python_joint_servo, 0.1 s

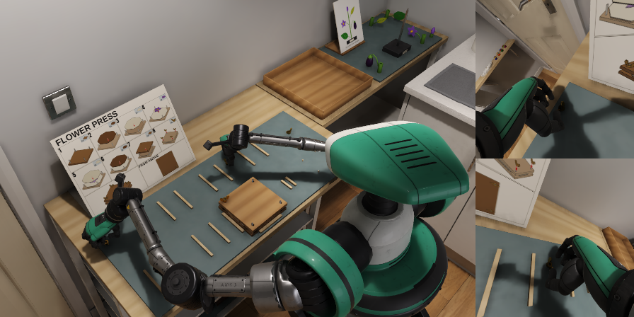R joints 68 14 -61 72 22 -88 71, 642 -74 39, -1 1 -100, 90 -43 -1, 14, tips 18 27 107, 17 68 107, 6 44 74, -10 40 66, -21 39 60. L joints 68 41 -55 61 29 -83 76, 647 430 33, 0 0 -100, -48 -88 0, 14, tips 17 -26 106, 17 -68 108, 6 -43 75, -10 -41 66, -21 -39 60. Torso joints 254. Base. Camera -199 653 1173, 52 -48 -71, -68 -73 0
right.servo_j([1.188, 0.249, -1.064, 1.252, 0.389, -1.529, 1.240])
right.gripper.move(0.014)
right.move_thumb(0.018, 0.027, 0.107)
right.move_index(0.017, 0.068, 0.107)
right.move_middle(0.006, 0.044, 0.074)
right.move_ring(-0.010, 0.040, 0.066)
right.move_little(-0.021, 0.039, 0.060)
left.servo_j([1.191, 0.716, -0.965, 1.072, 0.498, -1.450, 1.329])
left.gripper.move(0.014)
left.move_thumb(0.017, -0.026, 0.106)
left.move_index(0.017, -0.068, 0.108)
left.move_middle(0.006, -0.043, 0.075)
left.move_ring(-0.010, -0.041, 0.066)
left.move_little(-0.021, -0.039, 0.060)
torso.move(0.254)
base.move(0.000, 0.000, 0.000)

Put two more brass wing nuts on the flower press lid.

right.servo_j([1.187, 0.245, -1.067, 1.234, 0.376, -1.518, 1.248])
left.servo_j([1.191, 0.717, -0.965, 1.073, 0.498, -1.451, 1.330])
left.gripper.move(0.015)
left.move_thumb(0.018, -0.026, 0.106)
left.move_middle(0.006, -0.043, 0.074)
left.move_little(-0.021, -0.039, 0.059)
